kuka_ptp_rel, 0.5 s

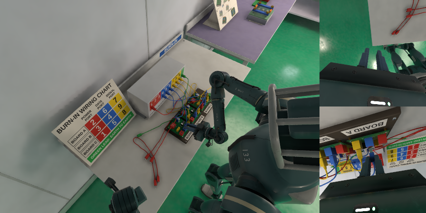R joints 81 19 -145 127 -4 -105 -38, 390 -139 84, 91 -5 -41, 6 100 0, 13. L joints 78 81 -60 115 95 -102 12, 381 380 293, 8 -3 -100, -38 -92 0, 22. Torso joints 462. Base. Camera 251 398 1055, 30 -48 -82, -84 -54 1

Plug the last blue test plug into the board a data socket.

R: PTP_REL {A1 -1.50, A2 1.41, A3 1.30, A4 -0.03, A5 -1.59, A6 -0.14, A7 -1.91}
R: GRIP(7.4)
